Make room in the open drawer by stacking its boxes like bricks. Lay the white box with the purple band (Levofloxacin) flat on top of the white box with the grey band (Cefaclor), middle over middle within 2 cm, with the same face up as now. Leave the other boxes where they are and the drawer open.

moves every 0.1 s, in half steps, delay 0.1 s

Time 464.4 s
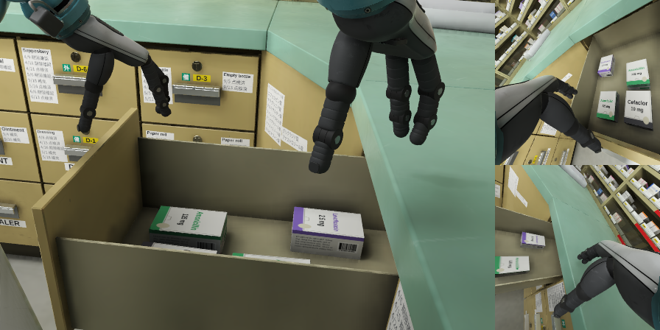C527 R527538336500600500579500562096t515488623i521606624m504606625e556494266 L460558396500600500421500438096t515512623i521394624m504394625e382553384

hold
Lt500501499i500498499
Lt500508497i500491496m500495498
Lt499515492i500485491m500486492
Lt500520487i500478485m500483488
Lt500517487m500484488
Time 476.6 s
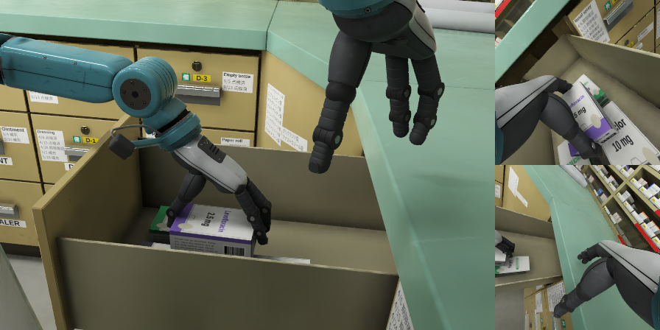C527 R527538336500600500579500562096t515488623i521606624m504606625e556494266 L491595381498600497401499517096t515518619i522387621m504392624e400538399

L442504482
L458508488
L477508493
hold
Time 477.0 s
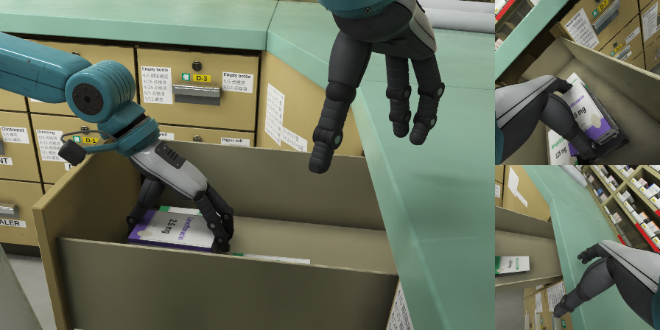C527 R527538336500600500579500562096t515488623i521606624m504606625e556494266 L479596377499600496401500517096t515518619i522387621m504392624e387531396

hold
hold
L499508503500498500500
L498516501
L498518501
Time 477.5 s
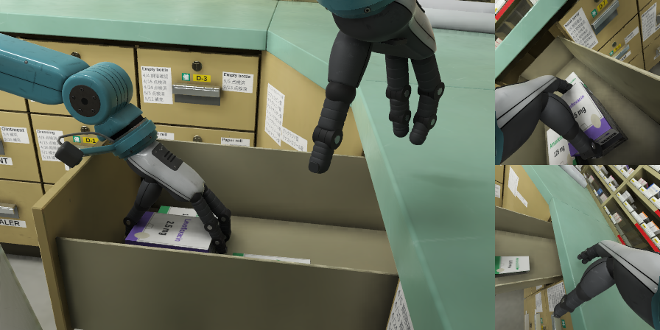C527 R527538336500600500579500562096t515488623i521606624m504606625e556494266 L479597377499600496401499516096t515518619i522387621m504392624e387532396

L498514501
hold
L500506500t502498501i499507502
Lt499499500i500502501m500501500
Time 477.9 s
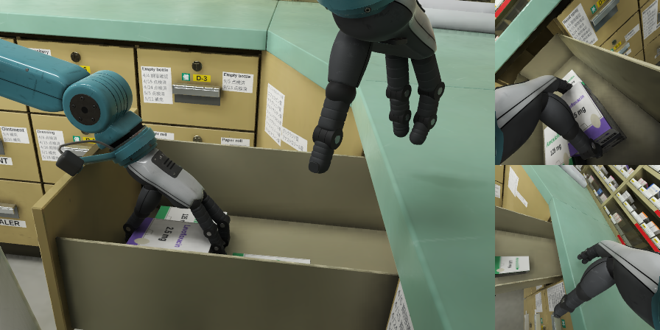C527 R527538336500600500579500562096t515488623i521606624m504606625e556494266 L479599377499600496401499516096t515518619i522387621m504392624e387533396

Lt500501500i500499500m500499500
Lt497501500i500498499m500498499
Lt499502499i500499499m500497498
Lt505502499i500500499m500497498
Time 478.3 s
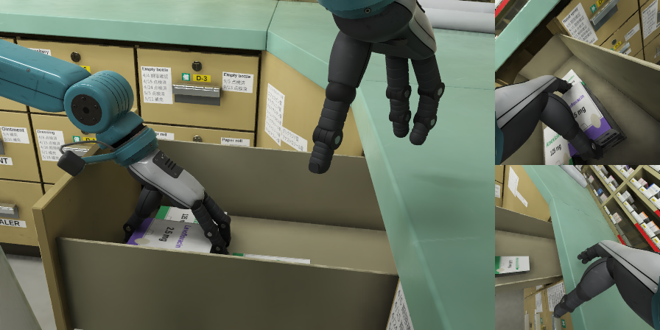C527 R527538336500600500579500562096t515488623i521606624m504606625e556494266 L479599377498600496401499516096t515520618i522383619m504391624e388533396

Lt503505496i500495495m500492495
Lt503510493i499491492m500489493
Lt497510492i499493494m500490494
Lt495507493i499498498
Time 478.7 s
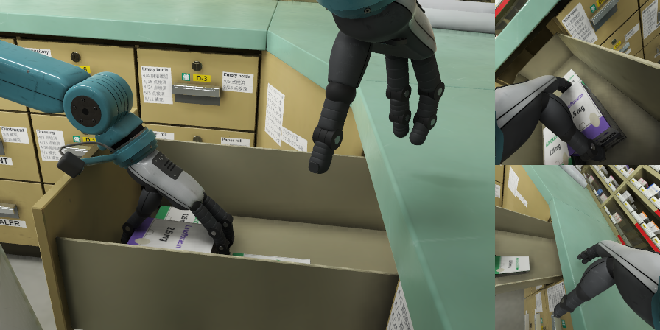C527 R527538336500600500579500562096t515488623i521606624m504606625e556494266 L479600377499600496401499516096t518526615i522380615m504384619e387533396

Lt495502496
Lt497501498i500502502
hold
Lt499500500
Lt500499501
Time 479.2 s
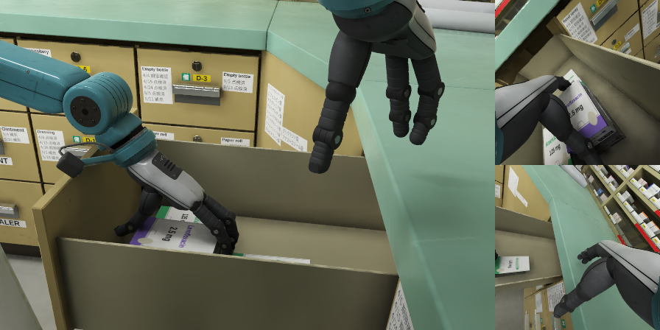C527 R527538336500600500579500562096t515488623i521606624m504606625e556494266 L479600377499600496401499516096t513534607i521378614m504378615e387533396

hold
L500494500t501498502
L500472500
L500448500t501499502
L500422500t501498503
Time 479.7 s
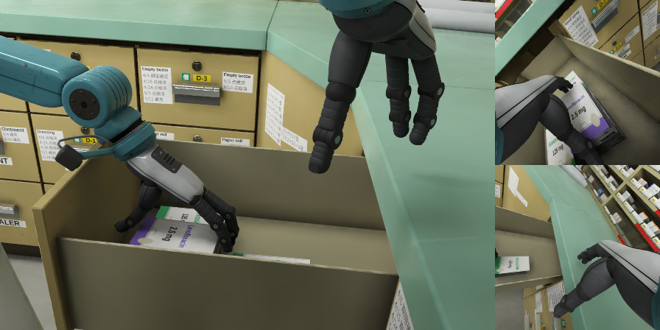C527 R527538336500600500579500562096t515488623i521606624m504606625e556494266 L479594377499600496401500516096t514532609i521378614m504378615e386531396

L500408500t501497503
L500402500
L500406500t501498502
L500418500
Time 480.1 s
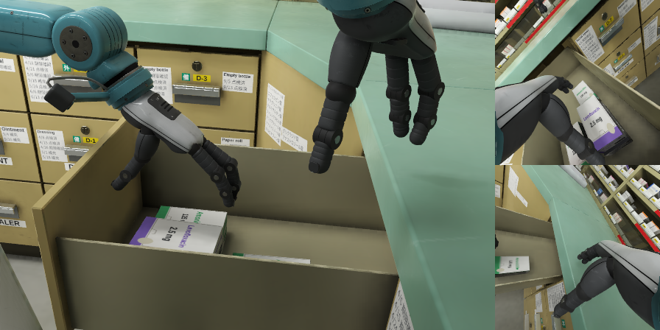C527 R527538336500600500579500562096t515488623i521606624m504606625e556494266 L479574377499600496401500516096t515530613i521378614m504378615e385524396

L499438498t500499501e499478503
L499466498
hold
L501500502500500500500
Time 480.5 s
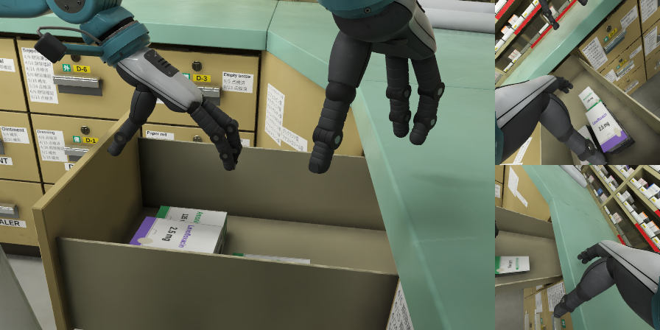C527 R527538336500600500579500562096t515488623i521606624m504606625e556494266 L479565377499600496401499516096t515528614i521378614m504378615e385521397

L501502502
hold
hold
hold
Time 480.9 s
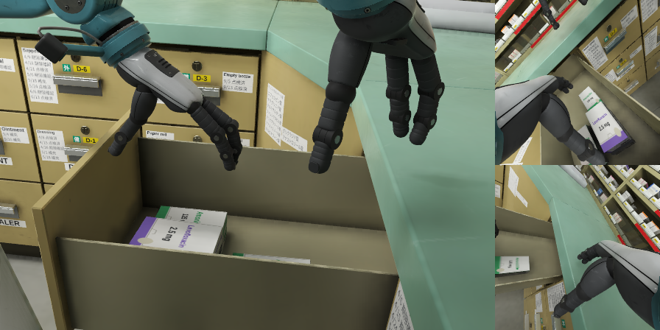C527 R527538336500600500579500562096t515488623i521606624m504606625e556494266 L479566377499600496401500516096t515528614i521378614m504378615e385522397

hold
hold
hold
hold
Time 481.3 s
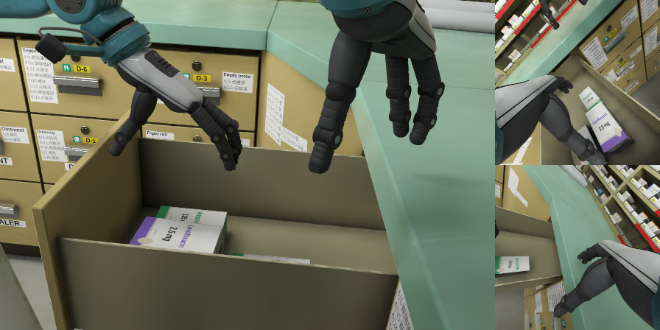C527 R527538336500600500579500562096t515488623i521606624m504606625e556494266 L479566377499600496401500516096t515528614i521378614m504378615e385522397

done
